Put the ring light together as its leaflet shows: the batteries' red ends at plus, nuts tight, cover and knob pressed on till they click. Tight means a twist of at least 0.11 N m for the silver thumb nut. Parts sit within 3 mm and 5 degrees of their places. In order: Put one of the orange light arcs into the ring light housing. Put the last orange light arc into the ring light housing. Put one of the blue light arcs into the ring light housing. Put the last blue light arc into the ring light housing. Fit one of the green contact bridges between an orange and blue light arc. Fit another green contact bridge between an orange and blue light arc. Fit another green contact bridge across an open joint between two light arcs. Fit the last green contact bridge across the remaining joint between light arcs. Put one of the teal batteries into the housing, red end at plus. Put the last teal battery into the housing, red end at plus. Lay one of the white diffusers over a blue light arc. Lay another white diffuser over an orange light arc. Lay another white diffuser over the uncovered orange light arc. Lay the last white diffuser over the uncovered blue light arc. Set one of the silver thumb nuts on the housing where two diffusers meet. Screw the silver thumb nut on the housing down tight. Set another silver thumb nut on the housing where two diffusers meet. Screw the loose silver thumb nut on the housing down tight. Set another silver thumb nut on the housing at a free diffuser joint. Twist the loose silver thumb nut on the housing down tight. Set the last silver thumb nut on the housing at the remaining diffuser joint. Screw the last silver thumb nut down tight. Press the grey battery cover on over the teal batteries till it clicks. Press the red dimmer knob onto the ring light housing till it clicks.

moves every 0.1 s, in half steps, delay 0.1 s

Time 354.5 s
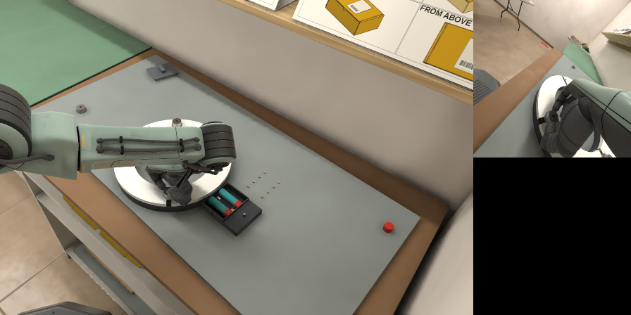C546 R470675389500600500422500562015t523532629i523580630m508553589r486548579e423585345

hold
hold
R502500499500502500500t500501500
R500502500500504500500t500504500i500497500
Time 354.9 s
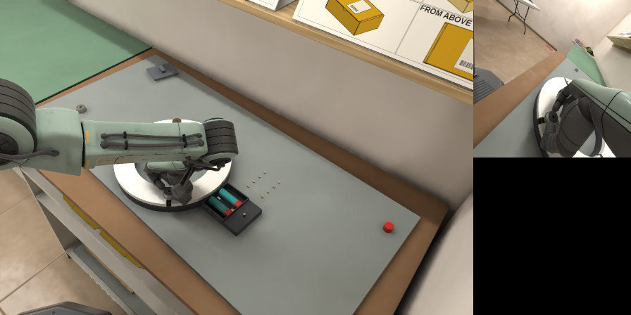C546 R470675389500600500421500561015t523532629i523580630m508553589r486548579e423585345

R500502500500504500500t499505500i500496500
R500500500500504500500i500496501
R500500500500504500500t500498500i501496501
R500500500500504500500i500498500
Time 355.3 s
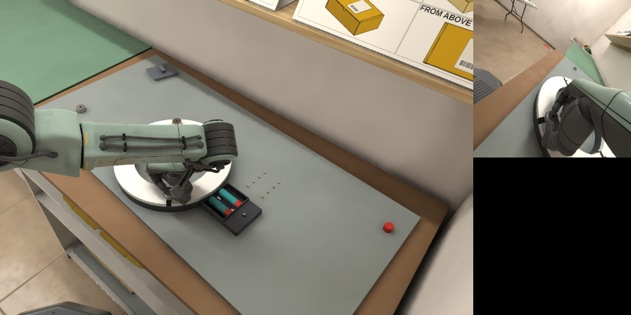C546 R470675389500600500423500564010t522535629i523576631m508553589r486548579e423585345

Rt501504498i501495498m500500499r500500499
R500502500500506500500t501512496i502490495m500500496r500500496
R500500500500520500500t501513495i502488494
R501500497500536500500t501509496i501491496m500500496r500500496
